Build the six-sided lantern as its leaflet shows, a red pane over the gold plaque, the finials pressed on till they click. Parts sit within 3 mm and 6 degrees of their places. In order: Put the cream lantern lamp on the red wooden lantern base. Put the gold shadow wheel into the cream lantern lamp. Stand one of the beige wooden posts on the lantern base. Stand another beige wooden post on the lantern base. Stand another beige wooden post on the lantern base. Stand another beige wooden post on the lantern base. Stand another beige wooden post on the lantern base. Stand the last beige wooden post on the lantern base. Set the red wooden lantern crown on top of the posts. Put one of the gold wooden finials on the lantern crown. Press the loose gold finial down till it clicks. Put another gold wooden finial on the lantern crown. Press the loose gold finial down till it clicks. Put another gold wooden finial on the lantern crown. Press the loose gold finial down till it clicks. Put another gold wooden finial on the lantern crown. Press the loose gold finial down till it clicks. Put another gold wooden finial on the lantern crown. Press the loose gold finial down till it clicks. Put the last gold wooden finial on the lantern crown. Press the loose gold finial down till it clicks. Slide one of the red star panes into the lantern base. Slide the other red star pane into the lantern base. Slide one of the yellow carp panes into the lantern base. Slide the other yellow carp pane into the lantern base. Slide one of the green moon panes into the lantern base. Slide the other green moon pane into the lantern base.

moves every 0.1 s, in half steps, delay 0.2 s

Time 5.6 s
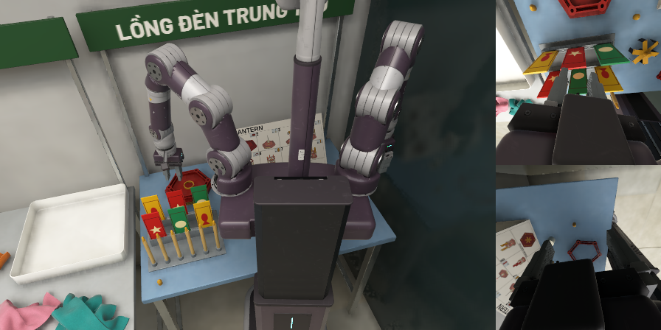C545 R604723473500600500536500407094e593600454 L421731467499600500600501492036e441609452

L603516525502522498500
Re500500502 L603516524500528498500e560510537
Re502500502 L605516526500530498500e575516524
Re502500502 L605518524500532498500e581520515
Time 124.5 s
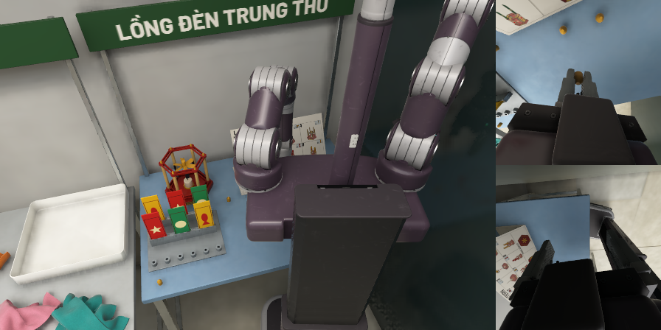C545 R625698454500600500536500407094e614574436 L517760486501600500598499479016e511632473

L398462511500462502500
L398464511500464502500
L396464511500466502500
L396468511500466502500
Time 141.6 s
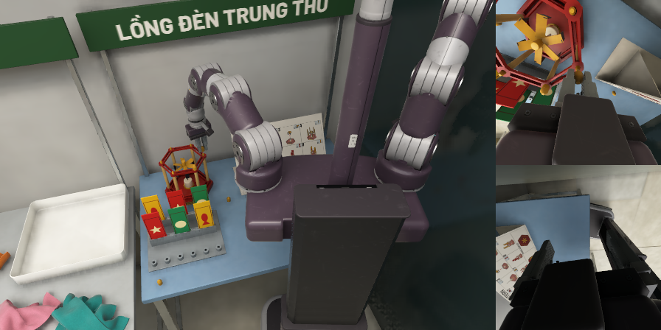C545 R625698454500600500536500407094e614574436 L439739517500600500588500548016e463633473

L500508498
L500508498
L500508498
L502508498
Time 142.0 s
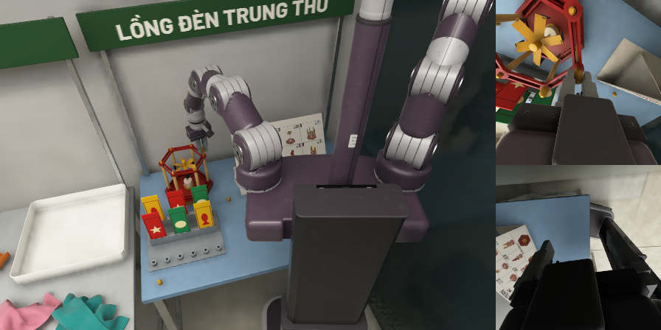C545 R625698454500600500536500407094e614574436 L439741517500600500588500548016e463635474

L502508498
L500508498
L500508498
L500508498
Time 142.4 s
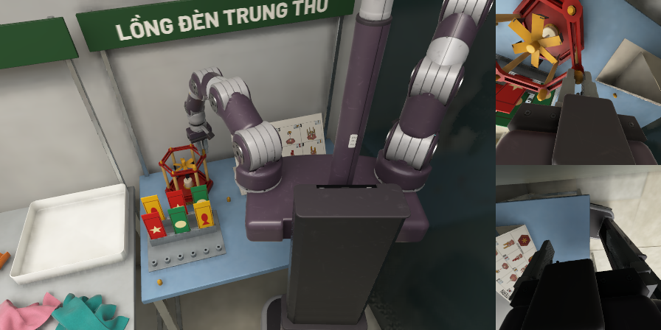C545 R625698454500600500536500407094e614574436 L439744517500600500588500548016e463637474

L500508498
L500498498
hold
L500498498
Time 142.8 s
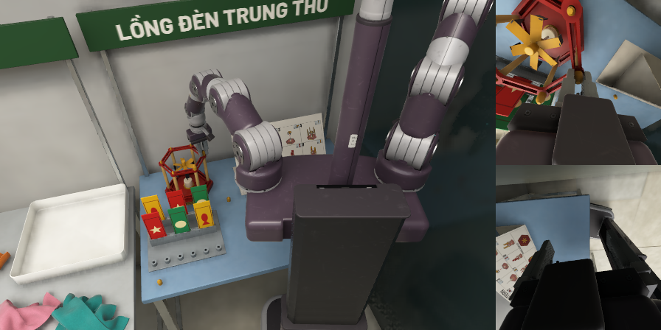C545 R625698454500600500536500407094e614574436 L439745517500600500588500548016e463638474

hold
hold
hold
L501498496500500500511
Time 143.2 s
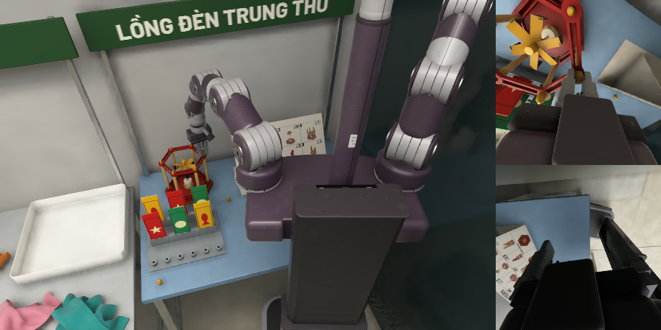C545 R625698454500600500536500407094e614574436 L439745517500600500588500548016e463638474

hold
hold
L502490498
L502478498
L501472496
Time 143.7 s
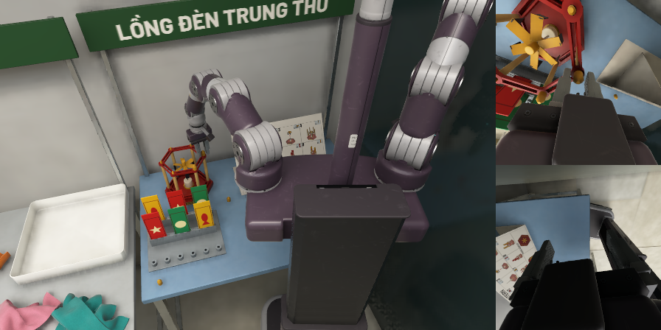C545 R625698454500600500536500407094e614574436 L439745517500600500588500548027e463637474

L501474496
L503482496
hold
L500498498
